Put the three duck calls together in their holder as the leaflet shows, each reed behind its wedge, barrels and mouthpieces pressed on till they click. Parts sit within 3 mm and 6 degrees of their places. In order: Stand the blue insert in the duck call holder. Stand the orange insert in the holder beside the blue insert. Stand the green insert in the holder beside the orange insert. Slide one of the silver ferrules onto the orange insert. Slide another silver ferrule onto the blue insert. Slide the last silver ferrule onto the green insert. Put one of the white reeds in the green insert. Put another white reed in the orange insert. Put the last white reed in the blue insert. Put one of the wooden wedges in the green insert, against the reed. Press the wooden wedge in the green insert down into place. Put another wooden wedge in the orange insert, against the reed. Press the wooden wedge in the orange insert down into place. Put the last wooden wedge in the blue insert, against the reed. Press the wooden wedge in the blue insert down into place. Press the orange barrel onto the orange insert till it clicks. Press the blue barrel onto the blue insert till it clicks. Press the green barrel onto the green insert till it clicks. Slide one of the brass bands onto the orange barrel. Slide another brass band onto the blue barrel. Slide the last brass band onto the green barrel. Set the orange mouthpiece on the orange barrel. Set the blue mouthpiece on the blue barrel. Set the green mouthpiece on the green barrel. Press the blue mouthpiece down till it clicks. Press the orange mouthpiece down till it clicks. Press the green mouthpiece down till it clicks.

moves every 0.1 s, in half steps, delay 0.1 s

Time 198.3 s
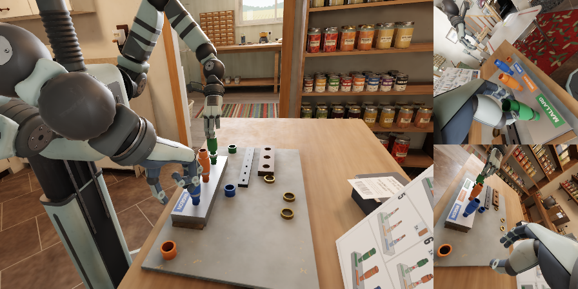C527 R478564327501600502575498567034t513516605i520562605m505562605r492534556e395517291 L488579420498600499505501600018t513476604i520446605m505445605r491463547e456479468

L499512502
L499512502
L499514502
L498514503
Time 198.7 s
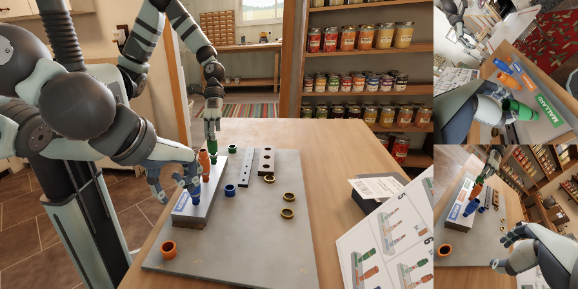C527 R478564327501600502575498567034t513516605i520562605m505562605r492534556e395517291 L488581420498600499505501600017t513475604i521446605m505445605r491463547e457480467

L498518503
L498520503
L500522504
L500520504
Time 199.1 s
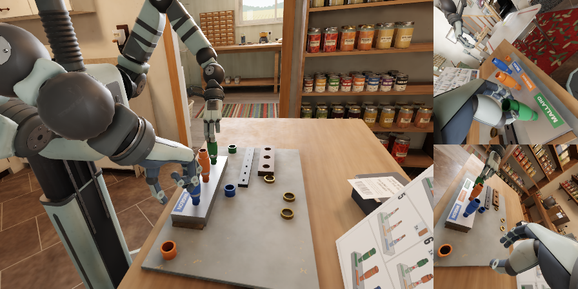C527 R477564327501600502575498567034t513516605i520562605m505562605r492534556e395517291 L488583420498600499505501600017t513475604i521447605m505445605r491463547e458481467

L497522505
hold
hold
hold
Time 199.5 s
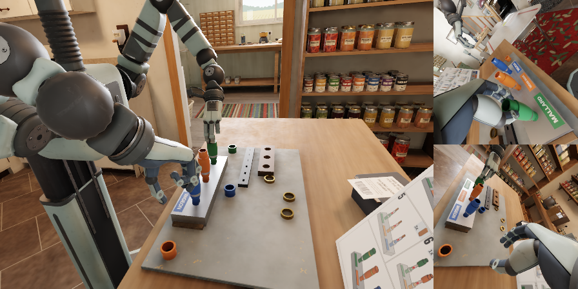C527 R477564327501600502575498567034t513516605i520562605m505562605r492534556e395517291 L488583420499600499506501600017t513476604i521447605m505445605r491463547e459482467

L499518506t501491498i499505499m500504499
L499514506t500499500i500500501m500500501
L499510506t500501500i500499500m500499500
L497506505
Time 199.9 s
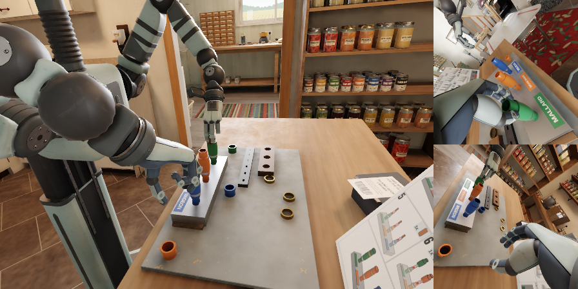C527 R478564327501600502575498567034t513516605i520562605m505562605r492534556e396517291 L488583420499600499505501600018t513477605i521447606m505445605r491463547e459482467

L497500505t500500499i500498500m500498501
L498494503t500501500i500498500m500497501
L498476503t500504500i500494500m500493501
L503456499t500508500i500491500m500490500r500501504
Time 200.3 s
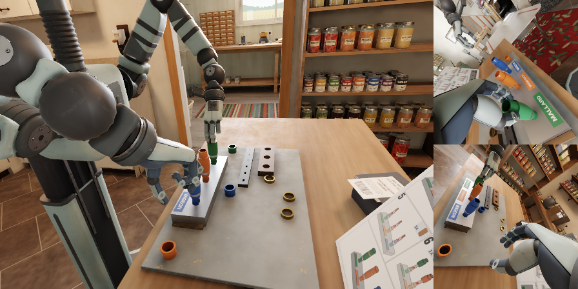C527 R478564327501600502575498567034t513516605i520562605m505562605r492534556e395517291 L489583420498600500505501600022t513478604i521445606m505444605r491463547e458481467

L526450481i499491500
L554460458500498500500m501496500r500501504
L576478441500496500500r500501504
L584492434500494500500r500501504
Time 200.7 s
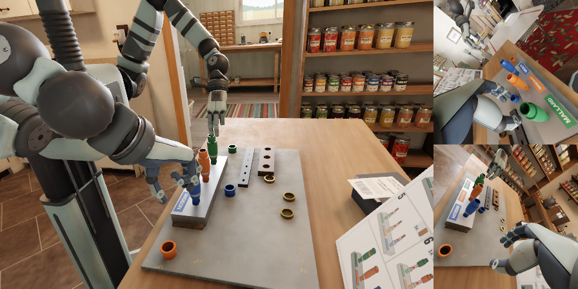C527 R477563327501600502575498567034t513516605i520562605m505562605r492534556e395517291 L494574416498600500505500600038t512486604i520435606m505434605r491464551e456480467

L585500432499494497500r500501503
L583500433499494497500r500501502
L583498433
L582498435499494497500
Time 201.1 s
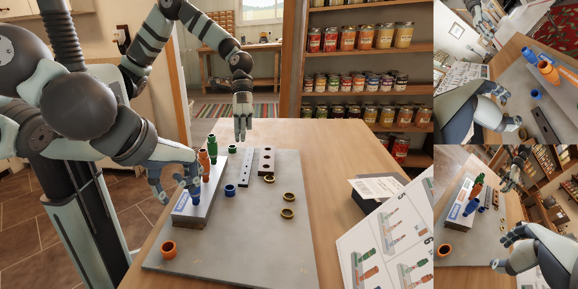C527 R478564327501600502575498567034t513516605i520562605m505562605r492534556e395517291 L512573402499600500501500600040t512486604i520435605m506434605r491466555e466488459

L584500434499494497500
L584506434498494496500
L575532442498494496500
L561560453499494497500
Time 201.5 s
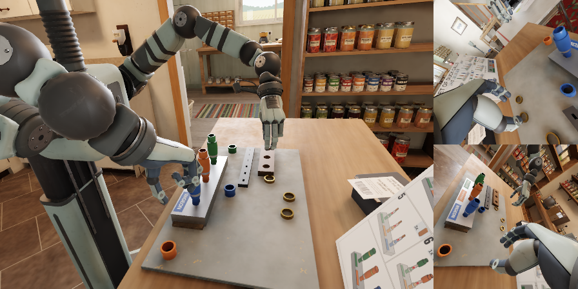C527 R478564327501600502575498567034t513516605i520562605m505562605r492534556e395517291 L530574387499600500497500600040t512486604i520435605m506434605r491466555e477502450

L540582468498494499500
L525594482
L511592493499498497500
L505580496499498497500
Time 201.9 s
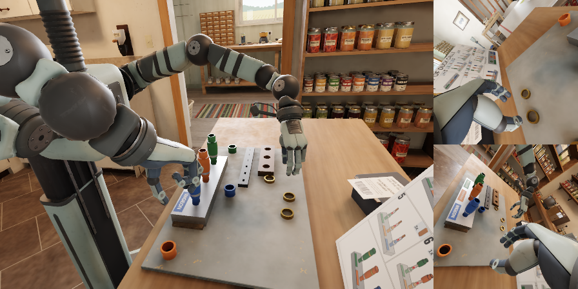C527 R478564327501600502575498567034t513516605i520562605m505562605r492534556e395517291 L540590379500600500493500600040t512486604i520435605m506434605r491466555e484522443

L500560500
L499544502
L498522503
hold
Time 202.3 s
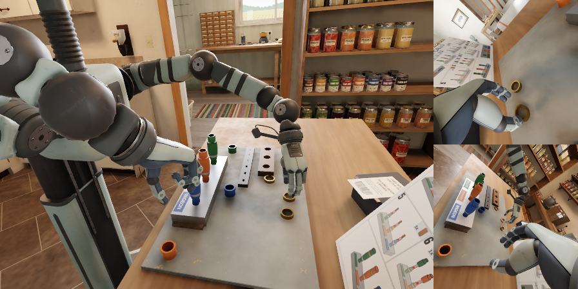C527 R478564327501600502575498567034t513516605i520562605m505562605r492534556e395517291 L541604378500600500493500600040t512486604i520435605m506434605r491466555e486532441

L498498503
hold
hold
L499512506
L500526512
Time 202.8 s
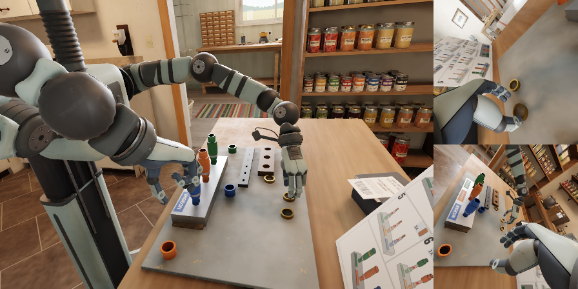C527 R478564327501600502575498567034t513516605i520562605m505562605r492534556e395517291 L541605379501600500493501600040t512486604i520435605m506434605r491466555e486533441

L501532510501500498500
L499524506
L496514502
hold
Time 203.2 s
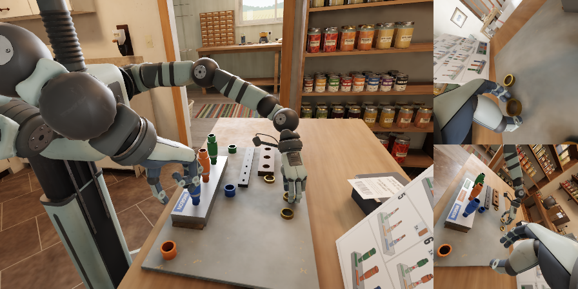C527 R478564327501600502575498567034t513516605i520562605m505562605r492534556e395517291 L542610380501600500493500600040t512486604i520435605m506434605r491466555e486537441

hold
hold
Lt500499500i500502500m500502500
Lt500495500i500505500m500505500
Li500505500
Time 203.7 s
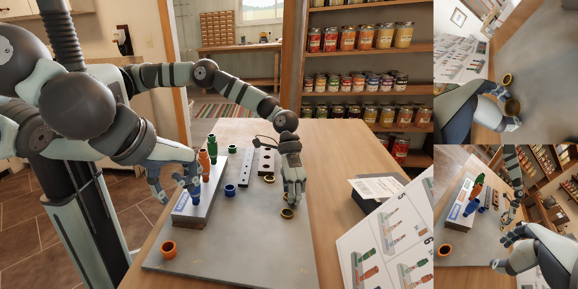C527 R478564327501600502575498567034t513516605i520562605m505562605r492534556e395517291 L541611380501600500493500600038t513486604i520435605m506435605r491466555e486537441

Lt500496500i500505500m500505500
Lt500496500i500506500m500505500
Lm500505500
Lt500499500i500501500m499500500
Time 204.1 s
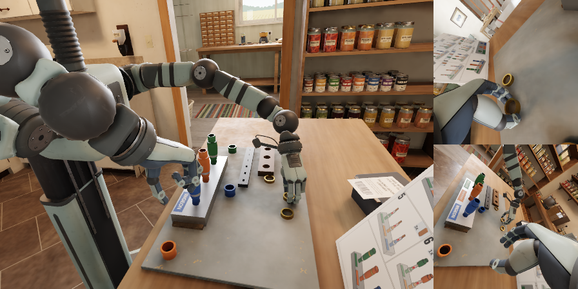C527 R478564327501600502575498567034t513516605i520562605m505562605r492534556e395517291 L541611380501600500493500600028t513482604i520441606m506441605r491466555e486537441

Lt501494499i500502499m500501499r500500499
Lt501493499r500500497
Lt501492499i499505499m500504499
hold
Lt500493499r500500498
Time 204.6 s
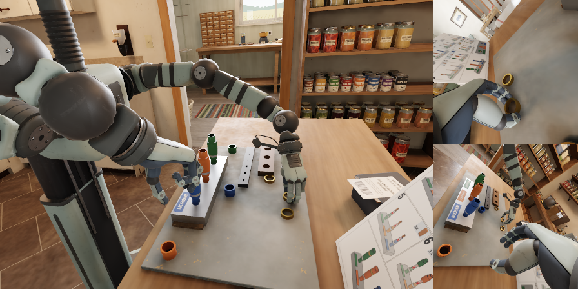C527 R478564327501600502575498567034t513516605i520562605m505562605r492534556e395517291 L541611380501600500493500600027t513481604i520441605m505442605r491466553e486537441

Lr500500498
L496496502r500500498
L496478502
L496454502i500504499r500499498
L492424505498500503500
